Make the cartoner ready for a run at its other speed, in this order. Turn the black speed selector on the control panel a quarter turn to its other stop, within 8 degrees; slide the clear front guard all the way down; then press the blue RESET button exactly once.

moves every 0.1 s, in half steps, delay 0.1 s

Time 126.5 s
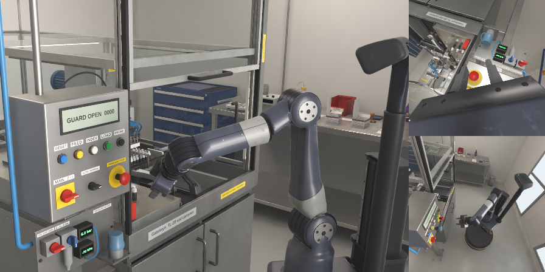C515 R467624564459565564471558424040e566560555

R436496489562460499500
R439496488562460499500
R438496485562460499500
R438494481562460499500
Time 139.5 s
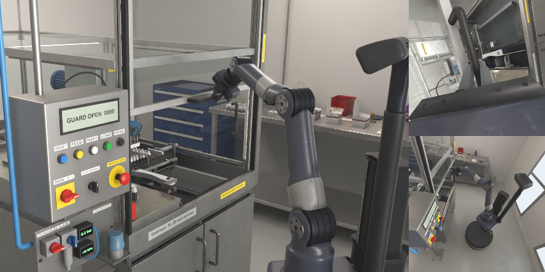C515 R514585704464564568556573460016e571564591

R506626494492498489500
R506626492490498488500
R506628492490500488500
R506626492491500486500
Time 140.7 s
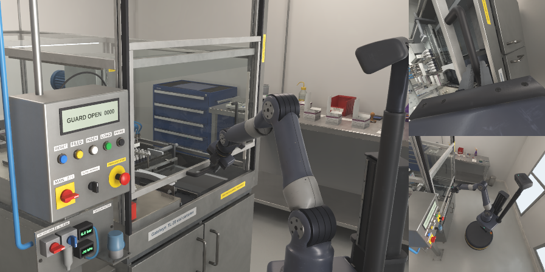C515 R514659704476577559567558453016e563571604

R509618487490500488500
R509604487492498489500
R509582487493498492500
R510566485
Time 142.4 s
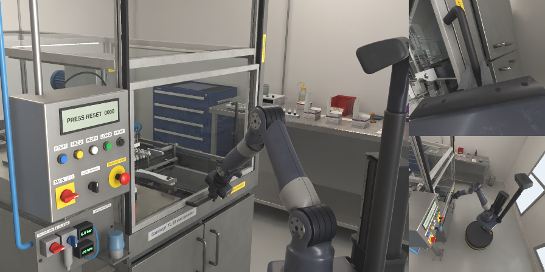C515 R514689703480580557569553451028e554584618

R504480488
R503456477498500499500
R501440464499502502500
R491440445493508505500
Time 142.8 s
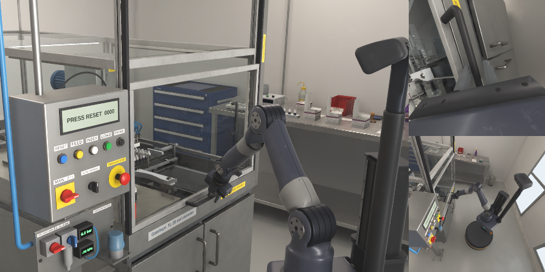C515 R515686701481581555570550450029e555581615

R479440428491514509500
R463440412489520512500
R453442405485522515500
R447442399483524518500
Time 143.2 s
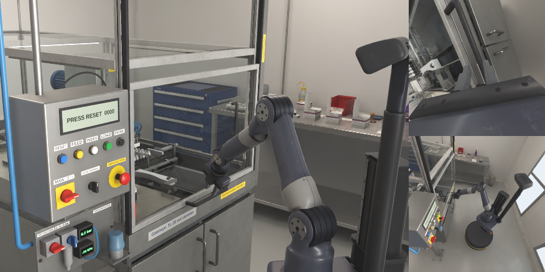C515 R510673686481583552562551440029e558572602

R447444399485526519500
R446444401486526518500
R447444399486524518500
R447444399485524519500
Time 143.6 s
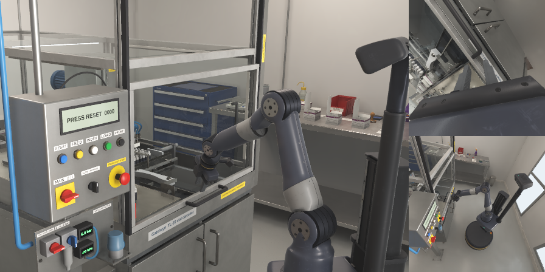C515 R499661665479586547542551425029e560565587

R448442398485524519500
R448442398485524519500
R448444398485522519500
R446444397485522519500
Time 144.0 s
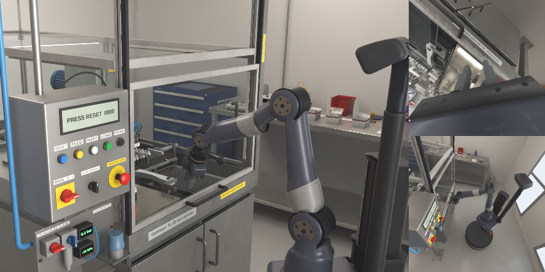C515 R488648643475587542520547414029e565561576

R448444398483522518500
R448444398483522518500
R446444397483522518500
R443446398483522518500
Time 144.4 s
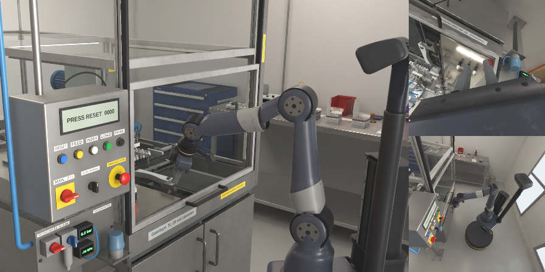C515 R478636621469588537499539408029e569560569

R442446397483522520500
R440448400483522520500
R437448401481522519500
R434452399480520521500
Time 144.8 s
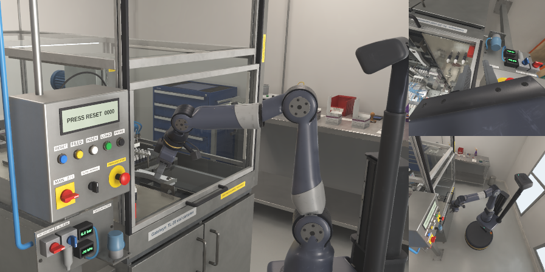C515 R466625599462587532479526406029e568560565

R433454401482518522500
R430454402482520522500
R425456403481520524500
R424460405481518524500
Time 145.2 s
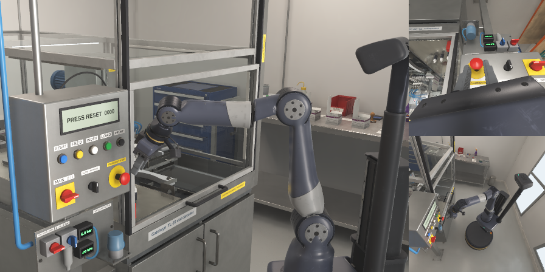C515 R451614577453584527462508408029e561561562

R424462405480518525500
R421462406481518528500
R423464410482516529500
R430466418483514527500
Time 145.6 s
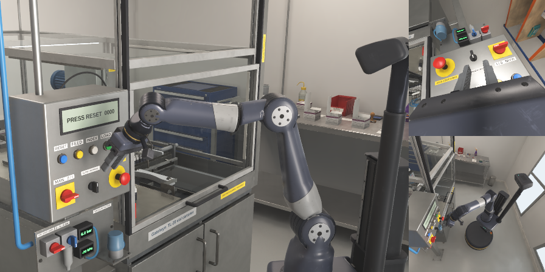C515 R434605556442578522449486415029e550565557

R438468429484512526500
R456476451490508519500
R474484473493504512500
R490490488496502507500
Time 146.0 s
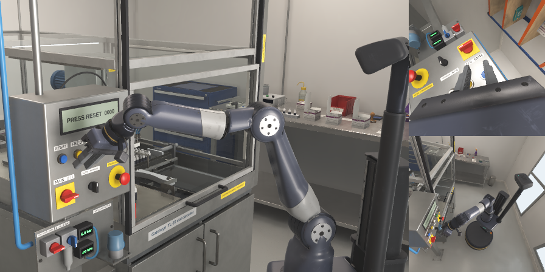C515 R421599541431569520446469422029e541570551

R499496497
hold
hold
hold
hold
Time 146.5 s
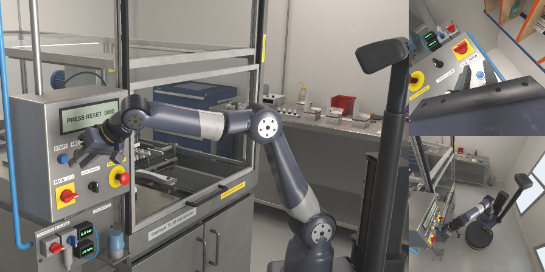C515 R419598539429567520446466423029e541570550

R504498505
hold
R504498505
hold
hold
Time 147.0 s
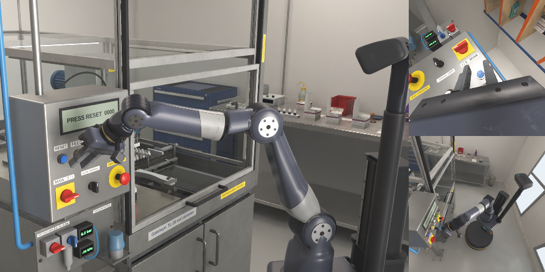C515 R419598540429567520446466423029e541570550

R493500510500500500471
R482500517
R470502527
R464500533
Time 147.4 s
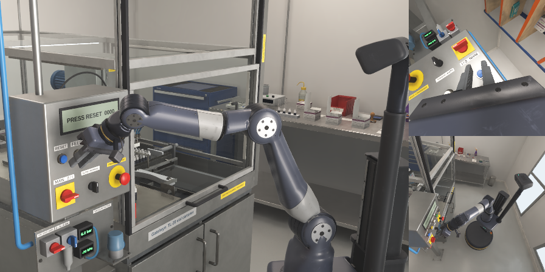C515 R417598541429568520446466423017e539571551

R466500530
R474498523
R483498516
R490498510
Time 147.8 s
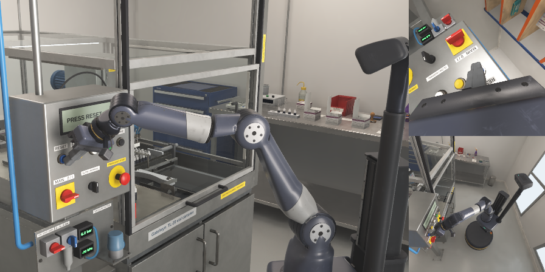C515 R410599547429568520446466423000e532575552

hold
hold
R504498500
R513498493501500503540
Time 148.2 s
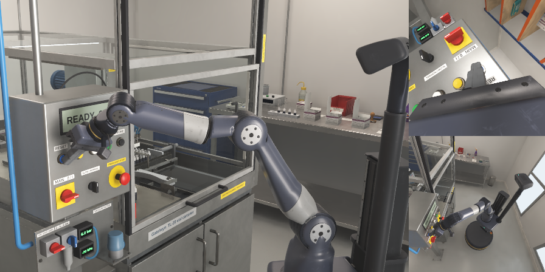C515 R409599548429568519446466423000e531576552

R533496481500500500540
R550492470500500500540
R561486462500500500540
R565484462500500500540
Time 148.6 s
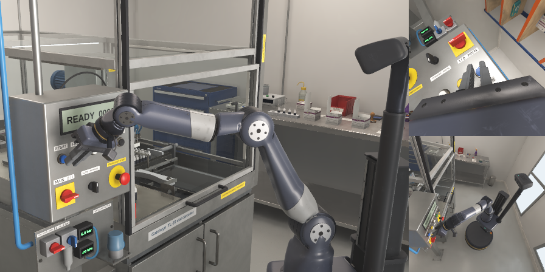C515 R415598544429568520446466423019e537572551

R564484464500500500540
R561484467500500500540
R545488474500500500540
R528494485500500500540
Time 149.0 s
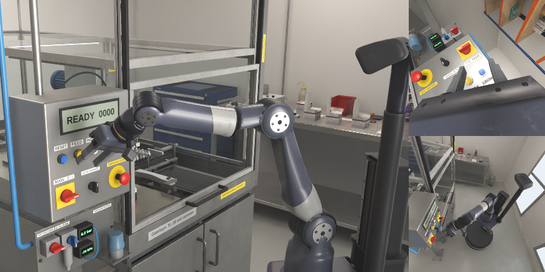C515 R428595536429567520446466423055e549566550

R514498494500500500540
R506498501498502499537
hold
R501498503500500500500
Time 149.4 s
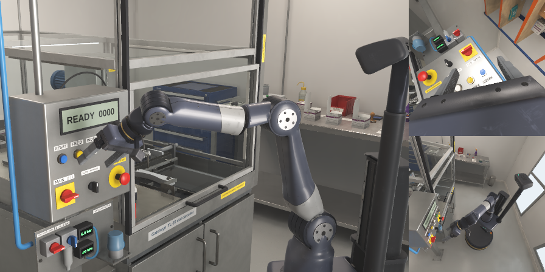C515 R432594533429567520446465423091e552565550

hold
R502498501
hold
hold
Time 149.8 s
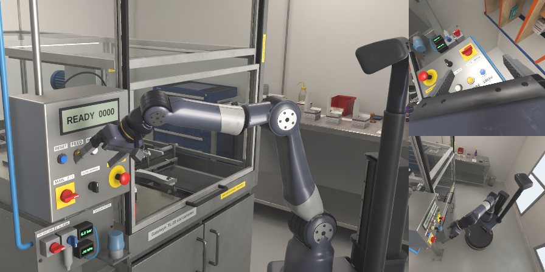C515 R432594533429567520446466423110e552565550

hold
hold
hold
hold
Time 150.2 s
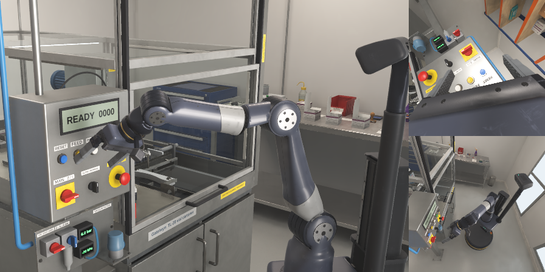C515 R432594533429567520446466423110e552565550

hold
hold
hold
hold
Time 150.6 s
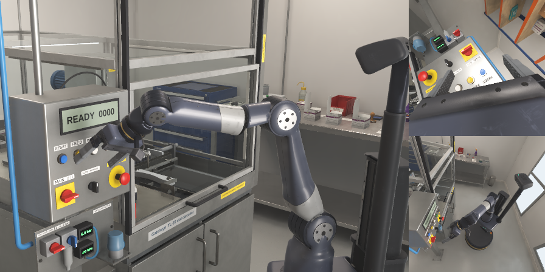C515 R432594533429567520446466423110e552565550

done
